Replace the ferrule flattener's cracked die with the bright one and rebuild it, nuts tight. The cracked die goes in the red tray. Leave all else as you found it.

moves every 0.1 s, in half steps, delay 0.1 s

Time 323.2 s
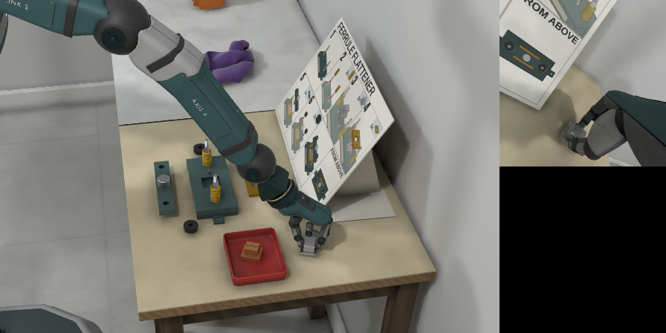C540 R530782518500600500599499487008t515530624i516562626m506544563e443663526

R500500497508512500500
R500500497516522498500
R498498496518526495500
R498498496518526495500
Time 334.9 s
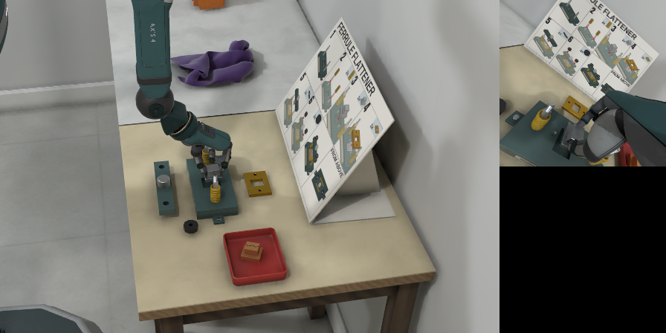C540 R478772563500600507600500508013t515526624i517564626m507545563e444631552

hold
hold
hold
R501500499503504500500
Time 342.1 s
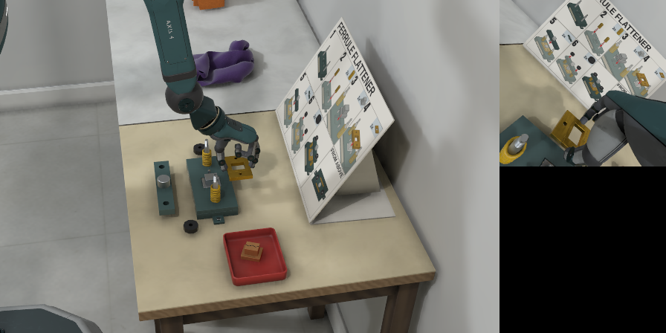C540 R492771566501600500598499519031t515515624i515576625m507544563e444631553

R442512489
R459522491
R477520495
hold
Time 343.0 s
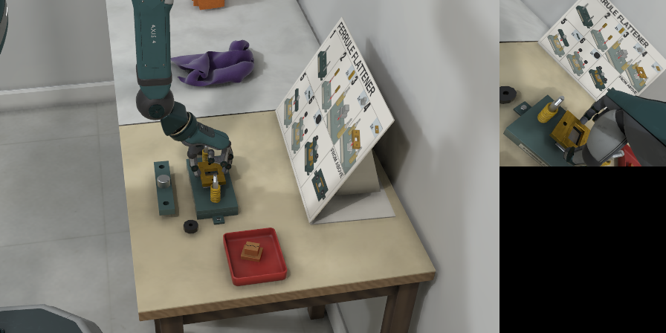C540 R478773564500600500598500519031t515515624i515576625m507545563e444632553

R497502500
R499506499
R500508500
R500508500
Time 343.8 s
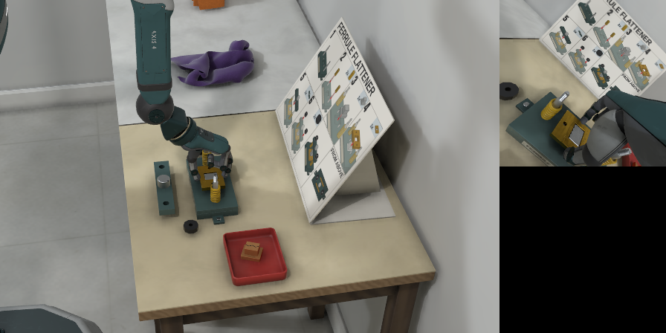C540 R477776564500600500598500519031t515515624i515576625m507545563e444635553

R500508500
R500506500
R500504500
hold
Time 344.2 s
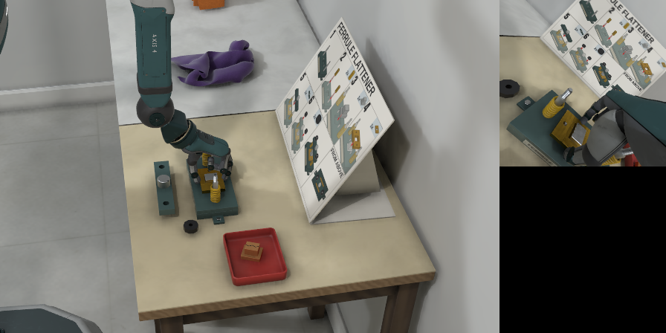C540 R477778564500600500598500519031t515515624i515575625m507545563e444637553

hold
Rt501511499i501489498
Rt500499500i500499500
R500498500t500498500i500502500
Rt500496500i500504500
Rt500494500i500508500m500499503
R500498500t500495500m500499507
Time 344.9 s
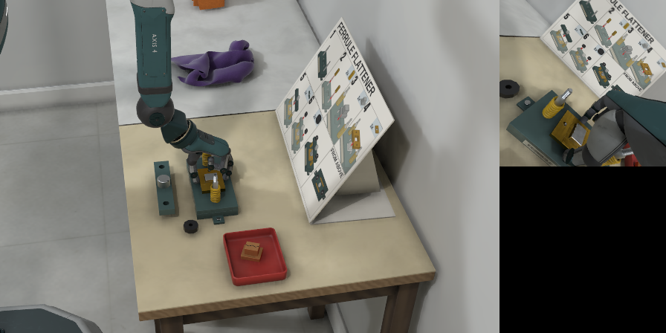C540 R477778564500600500598500519035t515512624i515578625m507545563e444637553

R499484499t500499500i500504500m500498507
R496470499m500500506
R482464496m500500505
R463466492t500501500
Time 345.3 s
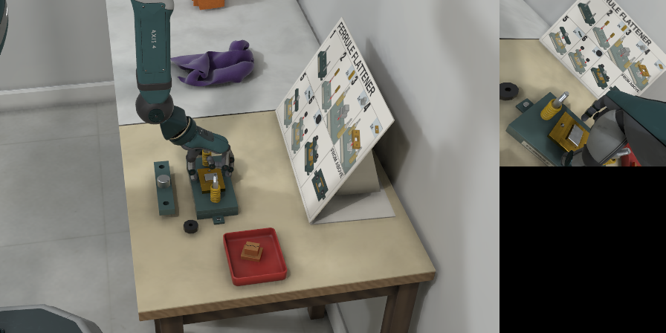C540 R477774564500600500598500519041t515508624i515584625m507543570e444634553

R442474489
R427482484
R423496482m500500501
R429506485
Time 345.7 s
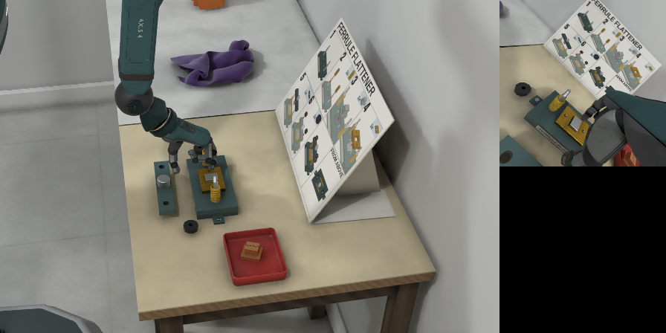C540 R466768561500600500598500519040t515509624i515584625m507543574e443628553

R437510488
R452508490
R473506494
R491502497
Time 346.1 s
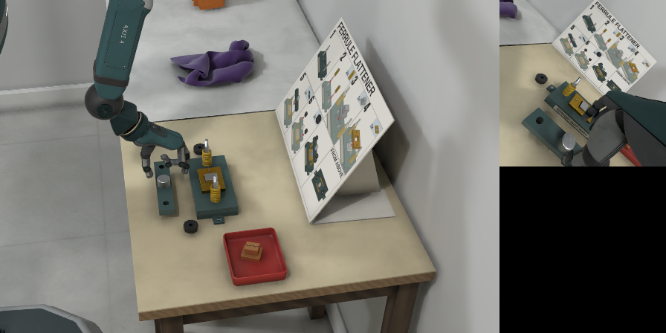C540 R452770559500600500598500519040t515509624i515584625m507543574e443631553

hold
hold
R499516501t500505500i500495500
R499530501
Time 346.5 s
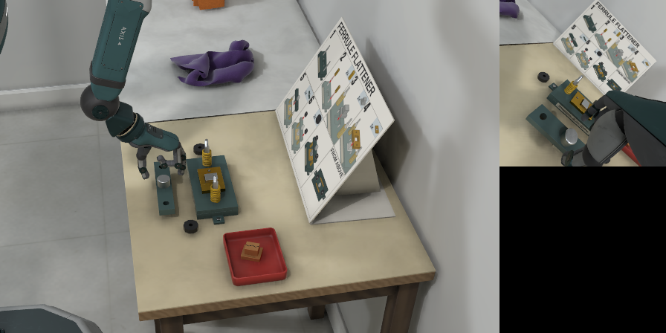C540 R451770558500600500598500519040t515509624i515584625m507543574e444631553

R499536501i500495500
R500532500t500504500i500495500
R501526501
R500518500t500499500i500499500
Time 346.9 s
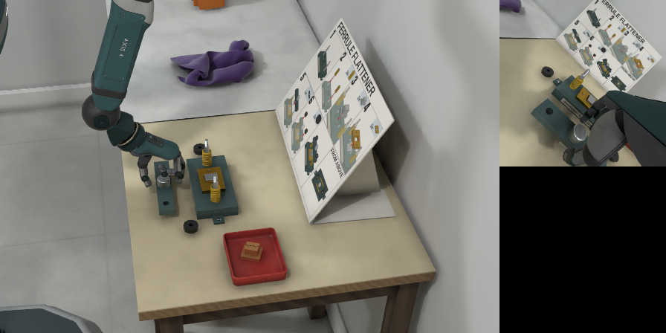C540 R451777558500600500598500519032t515514624i515578625m507543574e444638553

R500510500t500505499i500494499m500500499
Rt500502500i500499500m499500500
Rt501507499i501494499m500500499
Rt500500501i500503500m500500501
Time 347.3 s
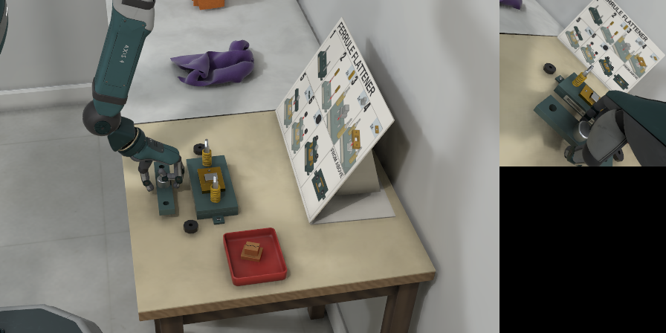C540 R451779559500600500598500519026t515518624i515574625m506543574e444641553

Rt500504500i500496500
hold
Rt500505500
Ri500496500
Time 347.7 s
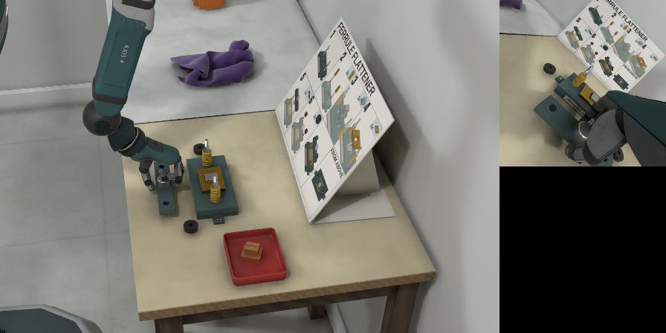C540 R451779559500600500598500519021t515521624i515571625m506543575e444641553

Rt500504500i500496500
Rt500505499i500495499m500500499
Rt501518495i502483495m500500497
Rt502530490i504472489
Rt503533488i505469487m500500497
Rt503533487i505468487m500500497
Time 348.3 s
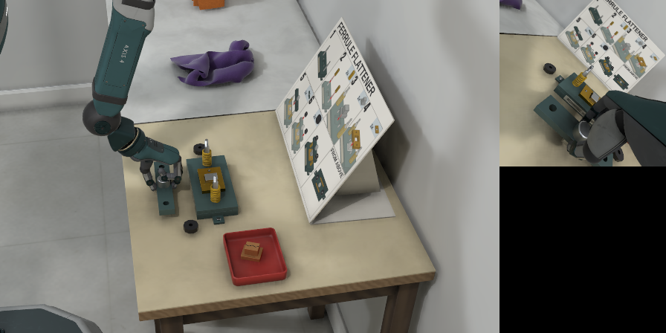C540 R451779559500600500598500519016t515525624i515568625m506543572e444641553

Ri506468487m500500497
Rm500500497
Rm500500497
R500498500
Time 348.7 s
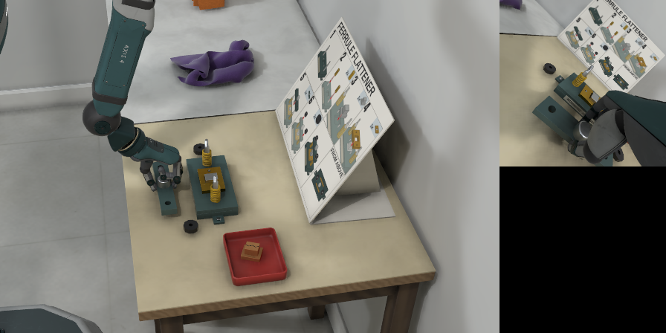C540 R451779559500600500598500519015t514526624i515568625m506543568e444641553

R500486500t505532488m500500497
R503470500
R516450501
R530430503t504533487m500501498
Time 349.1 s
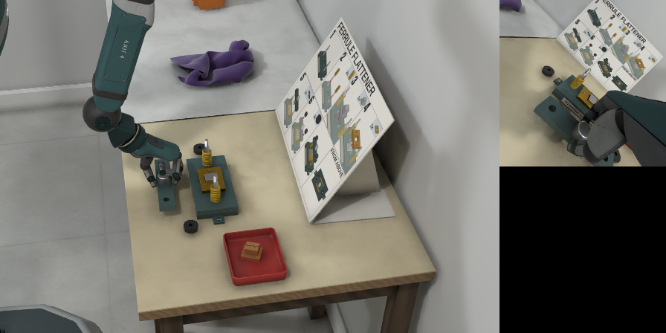C540 R452776559500600500598500519015t515526624i515568625m507543565e444639554

R547420509
R563420512
R565426512
R561436511
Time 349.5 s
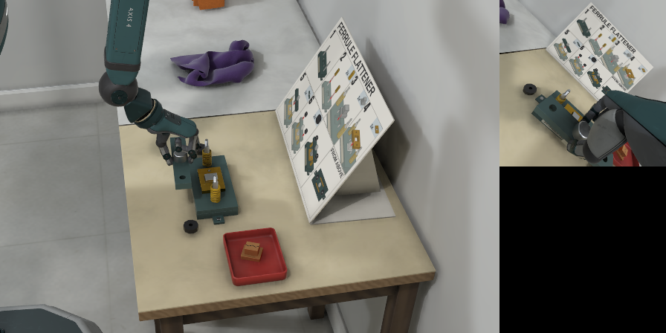C540 R463761561500600500598500519016t516526624i515568625m507544563e442622553

R555458511
R553482511
R541502509
R528512505
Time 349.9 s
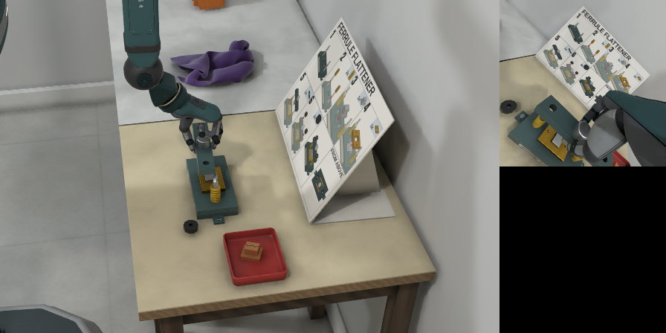C540 R474755563500600500598500519016t516526624i515568625m507544563e439614552

R513508501
hold
hold
hold
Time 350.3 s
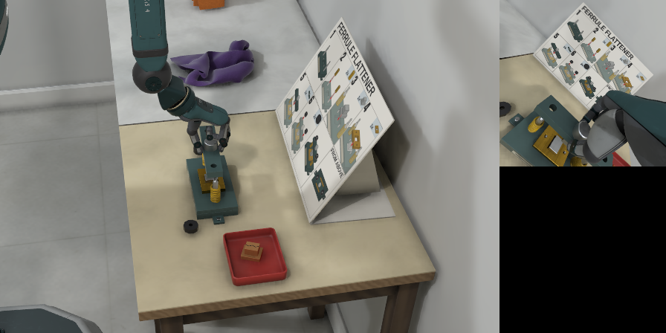C540 R477757563500600500598500519016t516526624i515568625m507544563e440616553

R500496500
R499496501499498499500
R499494504496492499500
R497500506494490500500t502533487m500501499
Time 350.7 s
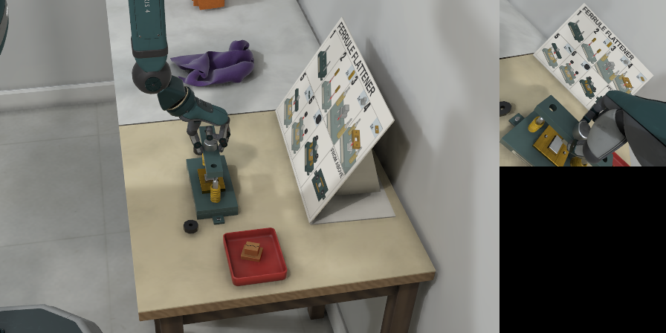C540 R477757563501600499598500520016t516526624i515568625m507544563e440617553

R499510504
R497518500
R500518500
R500518500
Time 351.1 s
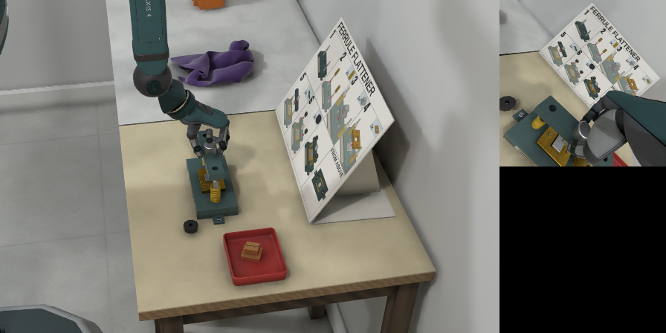C540 R477760564500600497597500524016t515526624i515568625m507545562e441619553

R500518500
R499518499
R499518499
R497516500
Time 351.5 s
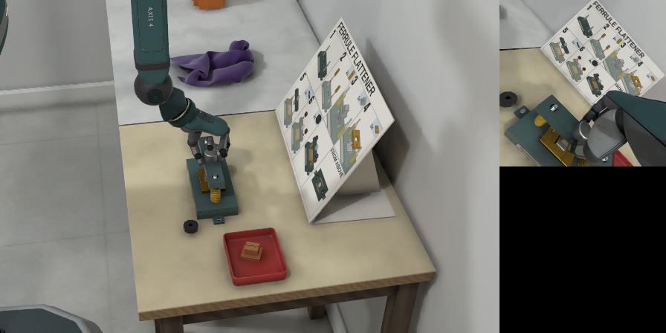C540 R477765564500600497597500523016t515526624i515568625m507545562e442624554

hold
hold
R499500501t502525491i505475491
Rt500509498i501491498
